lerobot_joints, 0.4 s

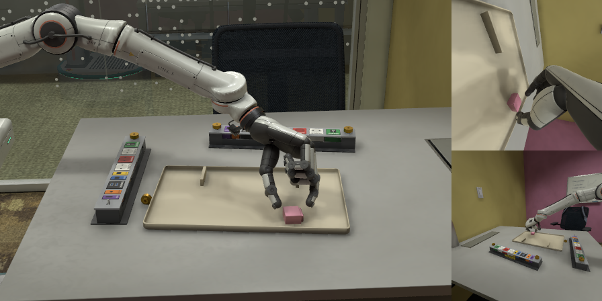R joints 11 64 53 -71 34 15, 893 -301 53, -3 -67 -74, 100 -5 0, 33, tips 22 29 177, 21 104 178, 9 62 105, -14 57 94, -30 55 85. Torso joints 451. Base. Camera 624 -1525 741, 9 91 -41, 99 -11 -2
{"j1.pos": 11.2, "j2.pos": 63.7, "j3.pos": 52.8, "j4.pos": -70.9, "j5.pos": 34.4, "j6.pos": 14.8, "grip.pos": 24, "thumb_x.pos": 21.7, "thumb_y.pos": 28.9, "thumb_z.pos": 176.6, "index_x.pos": 21.3, "index_y.pos": 103.5, "index_z.pos": 178.0, "middle_x.pos": 8.7, "middle_y.pos": 62.0, "middle_z.pos": 104.9, "ring_x.pos": -14.0, "ring_y.pos": 57.0, "ring_z.pos": 93.7, "little_x.pos": -29.9, "little_y.pos": 55.2, "little_z.pos": 84.6, "t1.pos": 451.0, "forward.pos": 0.0, "left.pos": 0.0, "turn_left.pos": 0.0}

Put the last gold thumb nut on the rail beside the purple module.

{"j1.pos": 11.4, "j2.pos": 65.5, "j3.pos": 52.9, "j4.pos": -73.1, "j5.pos": 32.8, "j6.pos": 17.9, "grip.pos": 24, "thumb_x.pos": 21.8, "thumb_y.pos": 28.7, "thumb_z.pos": 176.6, "index_x.pos": 21.0, "index_y.pos": 103.2, "index_z.pos": 178.0, "middle_x.pos": 8.6, "middle_y.pos": 62.2, "middle_z.pos": 105.2, "ring_x.pos": -14.4, "ring_y.pos": 56.8, "ring_z.pos": 94.3, "little_x.pos": -29.4, "little_y.pos": 55.2, "little_z.pos": 84.6, "t1.pos": 451.0, "forward.pos": 0.1, "left.pos": 0.0, "turn_left.pos": 0.0}
